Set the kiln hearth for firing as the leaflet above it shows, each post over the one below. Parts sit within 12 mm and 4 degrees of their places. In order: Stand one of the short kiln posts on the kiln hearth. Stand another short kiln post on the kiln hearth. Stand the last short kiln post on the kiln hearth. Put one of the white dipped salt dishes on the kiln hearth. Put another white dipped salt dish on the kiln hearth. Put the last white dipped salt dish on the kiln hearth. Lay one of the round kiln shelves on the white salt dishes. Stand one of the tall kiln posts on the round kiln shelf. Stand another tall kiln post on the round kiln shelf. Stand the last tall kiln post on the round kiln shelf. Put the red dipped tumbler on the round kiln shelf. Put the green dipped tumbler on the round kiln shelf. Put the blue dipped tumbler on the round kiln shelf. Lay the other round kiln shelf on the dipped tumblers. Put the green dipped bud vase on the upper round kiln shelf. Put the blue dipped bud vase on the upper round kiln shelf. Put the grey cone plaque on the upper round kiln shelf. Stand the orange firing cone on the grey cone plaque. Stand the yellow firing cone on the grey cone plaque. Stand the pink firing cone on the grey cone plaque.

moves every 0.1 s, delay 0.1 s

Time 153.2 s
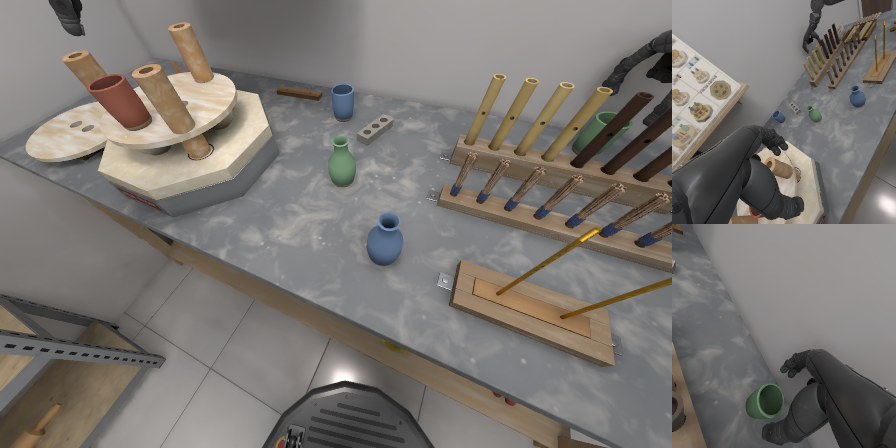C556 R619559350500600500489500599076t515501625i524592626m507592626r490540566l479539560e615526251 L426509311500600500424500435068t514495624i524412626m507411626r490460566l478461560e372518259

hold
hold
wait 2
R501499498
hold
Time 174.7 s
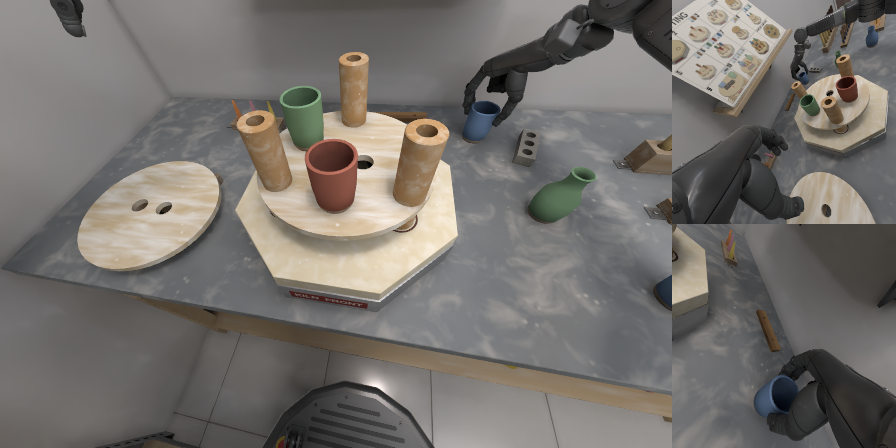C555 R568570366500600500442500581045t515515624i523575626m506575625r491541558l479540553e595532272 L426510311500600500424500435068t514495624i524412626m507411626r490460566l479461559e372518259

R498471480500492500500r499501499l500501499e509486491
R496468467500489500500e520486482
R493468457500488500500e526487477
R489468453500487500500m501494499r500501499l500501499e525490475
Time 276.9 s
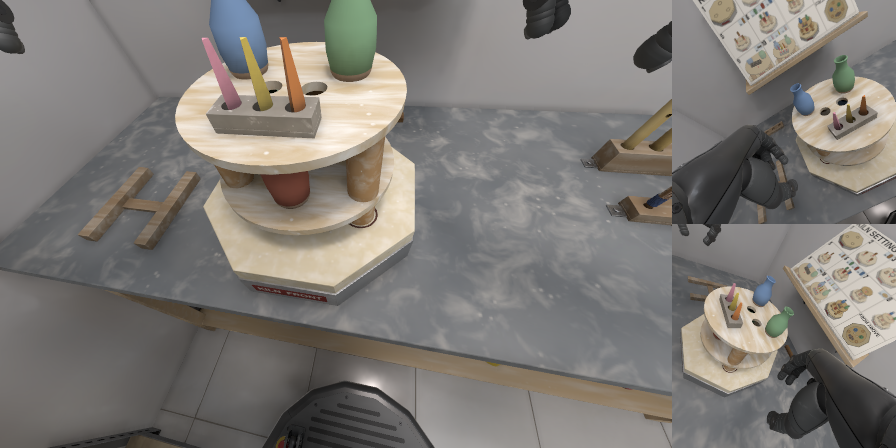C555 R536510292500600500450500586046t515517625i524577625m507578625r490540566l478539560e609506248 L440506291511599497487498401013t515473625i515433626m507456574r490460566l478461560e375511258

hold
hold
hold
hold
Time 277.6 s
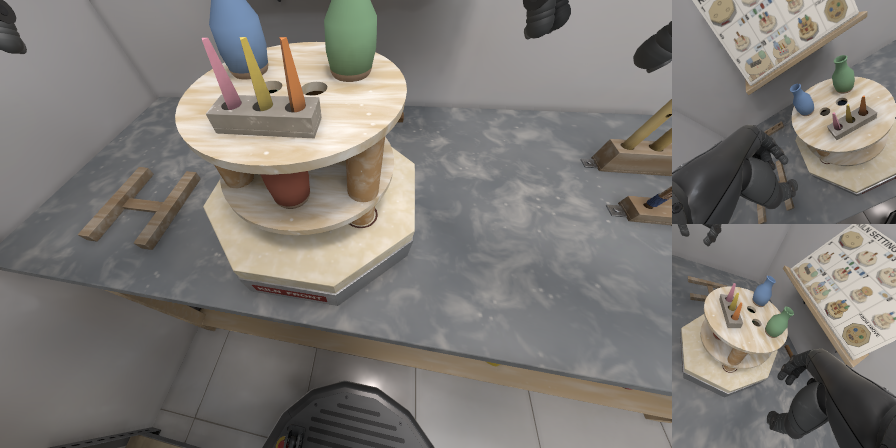C555 R536510292500600500450500586046t515517625i524577625m507578625r490540566l478539560e609506248 L440506291511599497487498401013t515473625i515433626m507456574r490460566l478461560e375511259

done
